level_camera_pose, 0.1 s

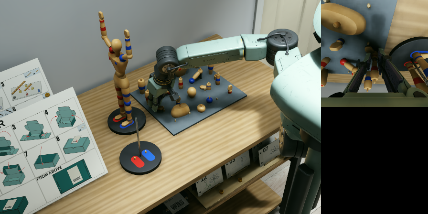R -66 1019 1172, -20 95 24, -77 0 -64, 17. Base. Camera 1058, -3 66 75, 100 5 0
R484755543480595524423500436017 B500500500

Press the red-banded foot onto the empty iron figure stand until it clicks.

R484754543480595524423500436000
